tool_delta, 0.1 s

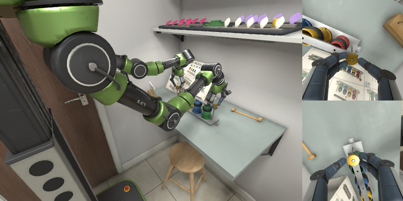R 341 489 717, 0 100 0, -93 0 -37, 31, tips 0 -24 146, 12 23 147, -12 24 147. L 162 488 996, 0 100 0, -77 0 64, 22, tips 0 21 143, 12 -20 146, -12 -18 145. Base. Camera 1484, -4 52 85, 100 8 0

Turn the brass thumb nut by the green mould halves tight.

R501501501500500524491t500505500i500495500m500495500 L500500500500500524484t500487496i500512496m500511496 B500500500
